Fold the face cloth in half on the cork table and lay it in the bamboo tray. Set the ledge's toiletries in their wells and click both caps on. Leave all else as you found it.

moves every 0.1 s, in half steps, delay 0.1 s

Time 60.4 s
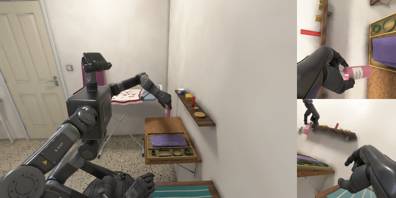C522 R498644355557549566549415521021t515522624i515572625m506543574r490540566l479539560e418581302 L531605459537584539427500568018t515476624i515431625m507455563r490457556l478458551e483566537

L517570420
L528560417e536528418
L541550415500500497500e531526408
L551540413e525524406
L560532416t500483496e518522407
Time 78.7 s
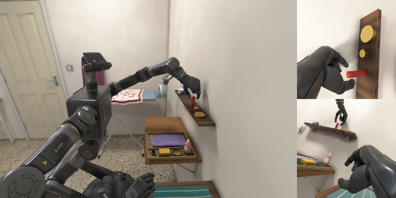C522 R498644355557549566549415521021t515522624i515572625m506543574r490540566l479539560e418581302 L564572431534587537427500569020t515478624i515429625m507457574r490460566l479461560e490549494

L503512508
hold
L497498503
Lt500497500i500502500
Lt500495500i500505500
hold
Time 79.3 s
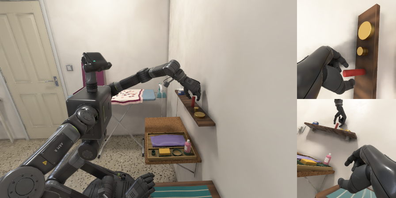C522 R498644355557549566549415521021t515522624i515572625m506543574r490540566l479539560e418581302 L565575432534587537427500569018t515477624i515430625m507457574r490460566l479461560e491552496

Lt500496500i500505500
Lt500496500i500505500
Li500505500
Lt500496500i500505500
Lt500497500i501505500
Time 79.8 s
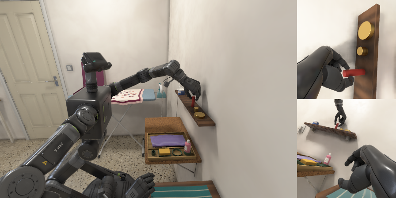C522 R498644355557549566549415521021t515522624i515572625m506543574r490540566l479539560e419581302 L565575432534587537427500569008t515470624i515438625m507457574r490460566l479461560e491552496

Lt500496500i501505500
Lt500498499i501504499
Lt500492498i501508497m500500498r500500498l500499498
Lt501487496i502513495m500500497r500500497l500500497
L497496503t502486495
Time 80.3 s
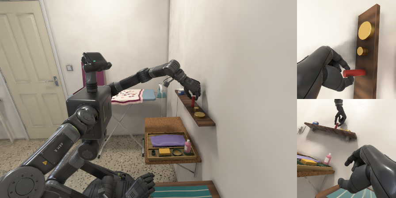C522 R498644355557549566549415521021t515522624i515572625m506543574r490540566l479539560e419581302 L565575432534587537427500569005t515470624i516441625m507457573r490460565l479461559e491551496

L496484502t502485496i502513496m500500497r500500497l501500497
L493468502m500500497r500500497
L484464502m500500497l501499498
L480468501m500500497r500500497l500500498
L486480503
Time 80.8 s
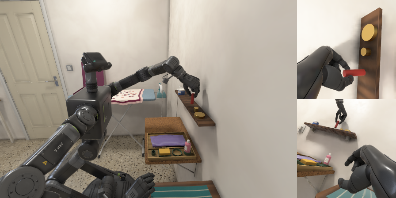C522 R498644355557549566549415521021t515522624i515572625m506543574r490540566l479539560e419581302 L563569432534587536427500569004t515468624i516441626m507457569r491460561l480460555e490549495

Li502514495m500500497r500500497l500500498
hold
Lm500500497r499499498l500499498
L494500500
L467504497e495492514
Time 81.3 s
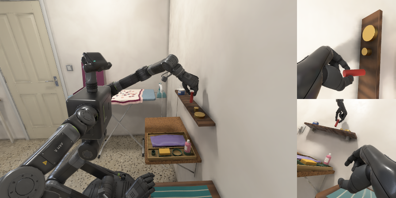C522 R498644355557549566549415521021t515522624i515572625m506543574r490540566l479539560e419581302 L562568432534587536427500569004t515468624i516441626m507457565r490460558l479460552e489548496

L440510493m500499498r500499499l500499499e492486526
L419518490499500499500e493488531
L409530486
L420552480t502486496m500499500r500498499
L438572475500498497500
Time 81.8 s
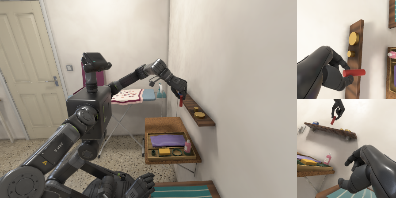C522 R498644355557549566549415521021t515522624i515572625m506543574r490540566l479539560e418581302 L544573429535586536427501569005t515468624i516441626m507456563r490459557l478459551e488546502

L454590473
L465592473e514528485
L469594474499500499500e515532478
L467594474e515534475
L461594474
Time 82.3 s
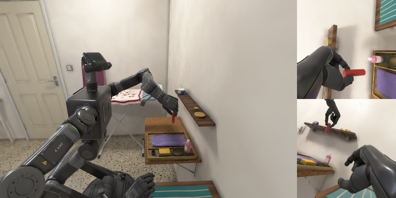C522 R498644355557549566549415521021t515522624i515572625m506543574r490540566l479539560e418581302 L533598421537586536427503568005t515468624i516441626m507455563r490457556l478459551e491553500

L455590477500500497500
L444584481
L436578484
L430572487e510546469
L425568490e512576464
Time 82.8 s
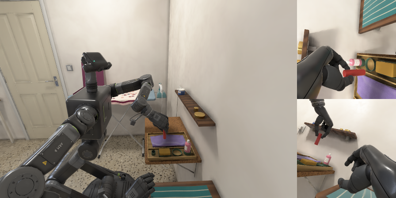C522 R498644355557549566549415521021t515522624i515572625m506543574r490540566l479539560e419581302 L519621415538585536427504568005t515468624i516441626m507455563r490457556l478459551e495563493

L426566491e512604470
L433562492e505614472
L457556496e498596479
L482546499e495572490
L497526503e497538497
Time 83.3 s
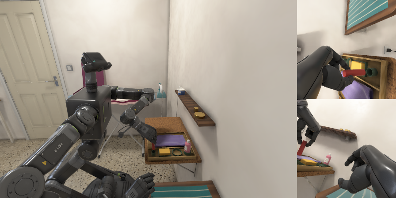C522 R498644355557549566549415521021t515522624i515572625m506543574r490540566l479539560e418581302 L503638413538585536427504568005t515468624i516441626m507455563r490457556l478459551e496588486

Lt503486495i502513495e499514499
hold
hold
L501506501500500503500
L504514501500500506500e497524506
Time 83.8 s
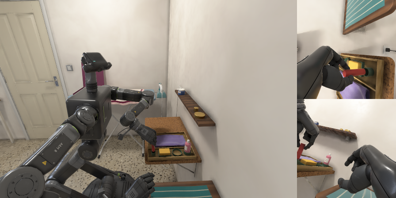C522 R498644355557549566549415521021t515522624i515572625m506543574r490540566l479539560e418581302 L503640413538585536427504568005t516468624i516441625m507455563r490457556l478459551e496593486

L504520504e495536506
L502522504e494536503
L500524503e494532500
L500520500t501490497i502510497e494528500
L499512501t500497499i500503499
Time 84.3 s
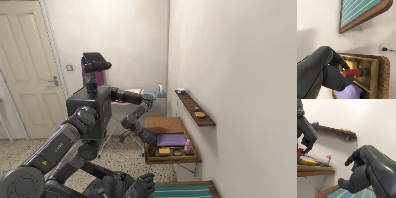C522 R498644355557549566549415521021t515522624i515572625m506543574r490540566l479539560e418581302 L504646413536586536427502568005t516468624i516441625m507455563r490457556l478459551e495601487

Lt500501500i500499500
Lt500501500
Lt500502500i500498500
Lt500502500
Lt500504500i499496500
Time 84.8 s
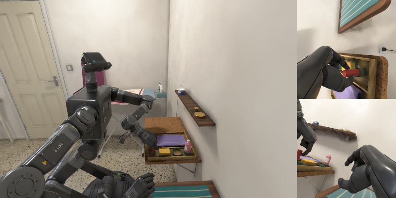C522 R498644355557549566549415521021t515522624i515572625m506543574r490540566l479539560e418581302 L504648413536586536427502568009t516471624i516438625m507455563r490457556l478459551e494603487

Lt500503500i499495500m500500502r500501502l500501501
Lt500501500m500502504r500502504l500501503
Lt499500500m499501508r500501503l500501503
Li500499500m499501504r500501506l501501506
Lr500501505
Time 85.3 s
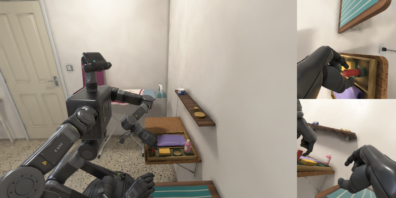C522 R498644355557549566549415521021t515522624i515572625m506543574r490540566l479539560e418581302 L504647413536586536427502568013t516473624i515433626m507457569r490459559l478460554e494603487

Lm500500502r500500504l500500503
Lm500499503r500500502l500500502
Lr500500502
L500494500m500500502
L494468497499500501500m500500502l500500501
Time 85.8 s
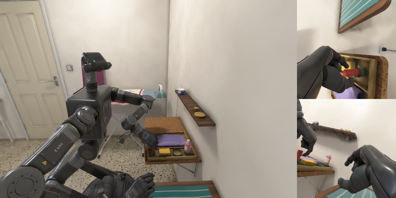C522 R498644355557549566549415521021t515522624i515572625m506543574r490540566l479539560e418581302 L504647413536586536427502568014t515473624i515432626m506456572r490459565l479461559e494603487

L490438496497500503500t500503501i500497500
L491416513493500507500t500509501i500492500m500500502e512450514
L495404534488500513500t500514500i500487500e514432543
L509404552486502515500t500517500i500483500e511424570
L522412562491502513500t500514500i500486500e504428581
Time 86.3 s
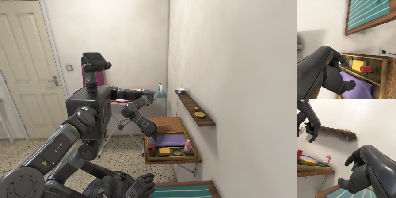C522 R498644355557549566549415521021t515522624i515572625m506543574r490540566l479539560e418581302 L502628416530590530427502568029t515483625i515423626m506456574r490459566l478461559e496593491

L536420567495500509500t500509500e497444579
L546426568
L549430568
L550430566
L549430568499500501500
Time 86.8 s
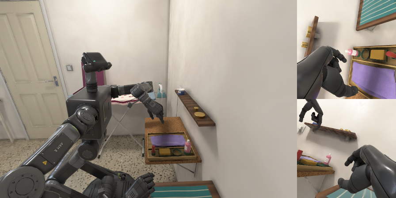C522 R498644355557549566549415521021t515522624i515572625m506543574r490540566l479539560e419581302 L513608434526593526427501569046t515495625i515411626m506456574r490459566l478461559e495579513

L550430569
L550428569
L549430568
L549430568499500501500
L550430566
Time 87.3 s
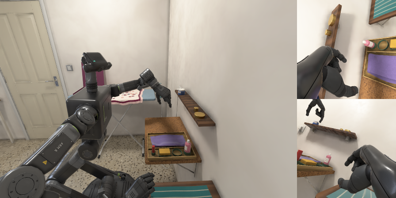C522 R498644355557549566549415521021t515522624i515572625m506543574r490540566l479539560e418581302 L526589452525593526427500569046t515495625i515411626m506456574r490459566l478461559e489573528

L552432568
L553436569
L558444573499498501500
L563454573e488478513
L572466575e493486507
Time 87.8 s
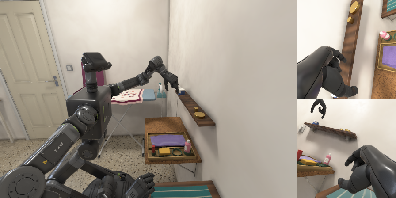C522 R498644355557549566549415521021t515522624i515572625m506543574r490540566l479539560e419581302 L541573470523594524427500568046t515495625i515411626m506456574r490459566l478461559e485568535

L573476574e500502500
L563488562
L548488545
L525494526
L506496511
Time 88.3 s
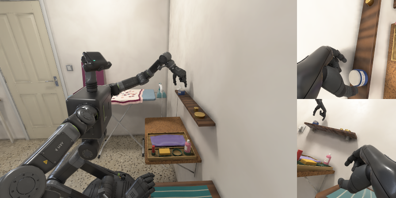C522 R498644355557549566549415521021t515522624i515572625m506543574r490540566l479539560e419581301 L557568486523594524427500568046t515495625i515411626m506456574r490459566l478461559e485567535

hold
hold
hold
hold
L504518507
L507536512
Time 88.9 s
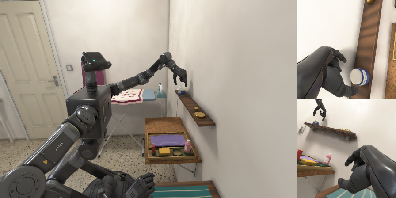C522 R498644355557549566549415521021t515522624i515572625m506543574r490540566l479539560e419581301 L558568486523594525427500568046t515495625i515411626m506456574r490459566l478461559e484566535

L508544515
L508542515
L507536512
L506526508
L503514506
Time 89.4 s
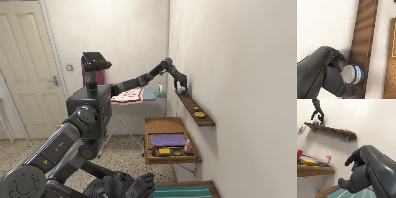C522 R498644355557549566549415521021t515522624i515572625m506543574r490540566l479539560e419581302 L560579489523594525427500568046t515495625i515411626m506456574r490459566l478461559e484573539

hold
hold
Lt500498500i500501500
Lt500493500i500507500
Lt500489500i500511500
Lt500490500i500510500
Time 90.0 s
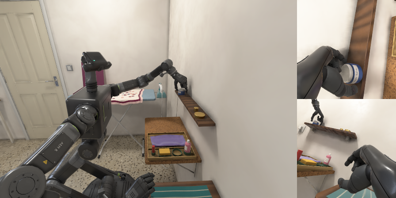C522 R498644355557549566549415521021t515522624i515572625m506543574r490540566l479539560e419581301 L561581489523594525427500568041t515491625i515415626m506456574r490459566l478461559e484574539

Lt500490500i500511500
Lt500491500i500505500
Lt500500499
Lt501495499i501509498m500500497r500500498l501500498
Lt501489498i502515497r500500497
Lt501487498m500500497l501500497
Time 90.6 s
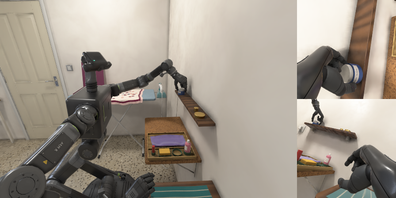C522 R498644355557549566549415521021t515522624i515572625m506543574r490540566l479539560e419581301 L561581490523594525427500568031t515486624i515424625m506456573r490459565l479461558e484574539

L497496503t501483498i502514498m500500497r500500497
L494482503i501514498m500500497r500500497l500500498
L493468502m500500497l500500498
L486464500t501485498i501515497m500500497r500500497l500500498
L480468501
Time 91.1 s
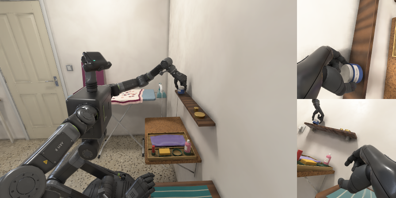C522 R498644355557549566549415521021t515522624i515572625m506543574r490540566l479539560e419581301 L560577489523594525427500568029t515485625i515424626m506456568r490460561l479460555e484573539

L484480502m500500497r500499497l500499498
hold
Lt500486498m500500497l500499498
Lm500499498r499499498l500499498
L496498499
L474502481
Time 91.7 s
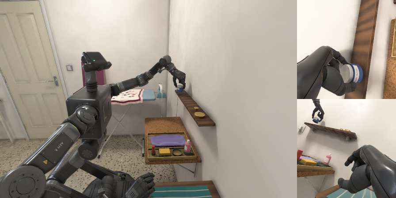C522 R498644355557549566549415521021t515522624i515572625m506543574r490540566l479539560e419581301 L558574489523594525427500568030t515485625i515424625m506456564r490459557l478459552e483571539

L452506461e497500506
L436512443e497502506
L430518432e504504496
L438530423e512506481
L452548419
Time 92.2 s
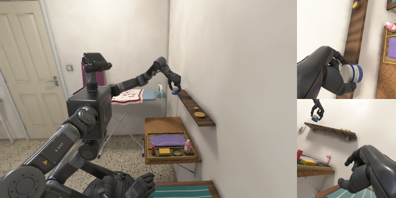C522 R498644355557549566549415521021t515522624i515572625m506543574r490540566l479539560e418581302 L545577477524594525427501568030t515485625i515424625m506455563r490458556l478459551e483571539

L472562422
L488574425
L493574428499502501500
L495576427
L495576427
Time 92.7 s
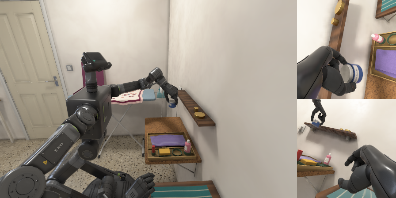C522 R498644355557549566549415521021t515522624i515572625m506543574r490540566l479539560e419581302 L538594456523594525427500569030t515485625i515424625m506455563r490458556l478459551e489578530

L495574427
L495574429e518530446
L495574429e515530446
L495574429e512534440
L496576428e509536437
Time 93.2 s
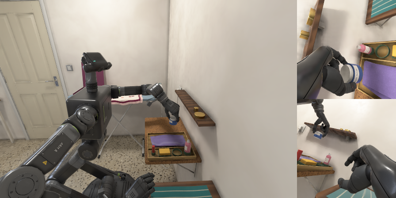C522 R498644355557549566549415521021t515522624i515572625m506543574r490540566l479539560e419581302 L538615436523594525427499569030t515485625i515424625m506455563r490458556l478459551e494587516

L502578433
L509582437
L517582447
L521580457500500497500
L515566475
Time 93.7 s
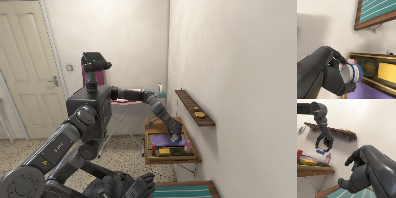C522 R498644355557549566549415521021t515522624i515572625m506543574r490540566l479539560e419581302 L540637418523594525427499569030t515485625i515424625m506455563r490458556l478459551e495598500

L505550491
L500526503
hold
hold
hold
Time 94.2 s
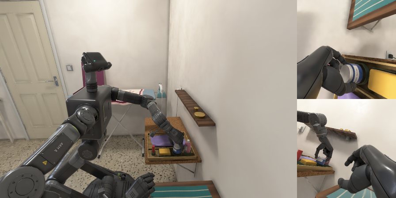C522 R498644355557549566549415521021t515522624i515572625m506543574r490540566l479539560e419581302 L542649414524594525427500569030t515485625i515424625m506455563r490458556l478459551e494604496

hold
L499506501
L497516500
L496522499e500506494
L497520500501500499500t501489498i501511498r500499500
L499512501t500496500i500504500
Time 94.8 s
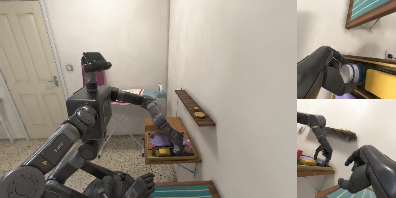C522 R498644355557549566549415521021t515522624i515572625m506543574r490540566l479539560e419581302 L541652414524594525427500569030t515485625i515424625m506455563r490458556l478459551e494606496

Lt500501500i500499500r500501500
Lt500501500i500498500r500501500
Lt500501500i500498500
Lt500502500i500498500
Lt500505500i500494500m500500502r500500501l500501501
Li500494500m500501505r500501502l501502503
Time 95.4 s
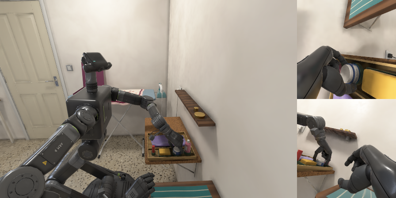C522 R498644355557549566549415521021t515522624i515572625m506543574r490540566l479539560e418581302 L541654414525594526427500569034t515488625i515422625m506455563r490459556l478459551e494606496

Lt500502500m500500506r500501506l501502505
Lm500500506r500501504
Lm500500506r500500503
Lr500500502l500500502
Lm500501503r500500502
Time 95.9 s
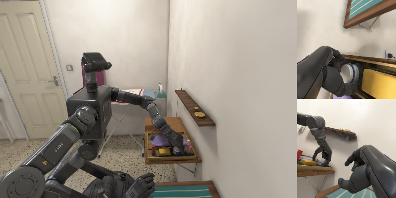C522 R498644355557549566549415521021t515522624i515572625m506543574r490540566l479539560e418581302 L541654414525594526427500569040t515491625i515416625m506456571r490460561l479461556e494606496

Lr500500502l500500502
Lr500500502l500500502
L499492501r500500502
L496468499r500500502
L493440496t500498500i500502500l501500501
L497414494t500492500i500505500r500500501
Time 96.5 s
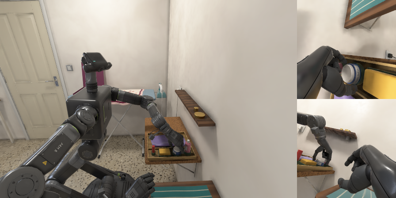C522 R498644355557549566549415521021t515522624i515572625m506543574r490540566l479539560e418581302 L541651414524594526427500569039t515491625i515416625m506457574r490460565l478461559e494605496

L501400496t500490500
L506394500t500496500i500505500e511438488
L507392501501500499500t500497500i500505500e509434487
L504392501504500496500t500500499i500503500e505436483
L500394500506500497500t500494499i501507499m500500498r500500499l500500499e502436480
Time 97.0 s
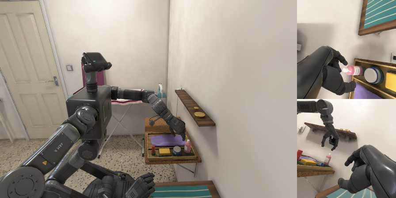C522 R498644355557549566549415521021t515522624i515572625m506543574r490540566l479539560e418581302 L542626413525593526427501569029t515483625i515422625m506457574r490460566l479461560e497591494

L499392499505500494500t500501500i500501500m500500501r500500501l499500500e499420480
L497394500505500494500t500496500i500506499m500500499r500500499l500500499e494398486
L496394502507500493500t500501500i500498500m500500501r500500501l500500501e484380491
Re500502500 L497394500505500494500i500499500e474378484
L503396500507500496500t500501500e467390477
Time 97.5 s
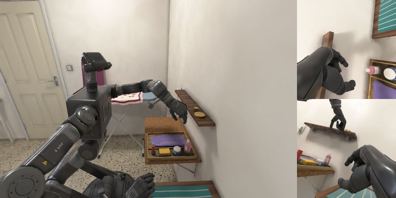C522 R498644355557549566549415521021t515522624i515572625m506543574r490540566l479539560e419581302 L542597412530590531428500569022t515480624i515428625m506457573r490460566l479461559e495567491

L516400501505500494500e465408473
L545422501504498496500
L574442503504500496500
L578468505503500497500
L562482504
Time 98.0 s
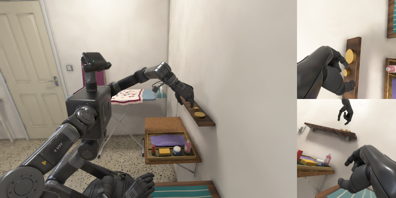C522 R498644355557549566549415521021t515522624i515572625m506543574r490540566l479539560e418581302 L551574412533587536427499569025t515481624i515426625m506457574r490460566l479461560e489549483

L535492503
hold
hold
hold
L505516510500500497500
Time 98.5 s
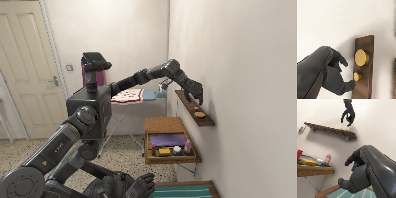C522 R498644355557549566549415521021t515522624i515572625m506543574r490540566l479539560e418581302 L560572412534587536427500568025t515481624i515426625m506457574r490460566l479461560e488550477

L510534518
L515540522
L515538522
L512532517e506510511
L507524512
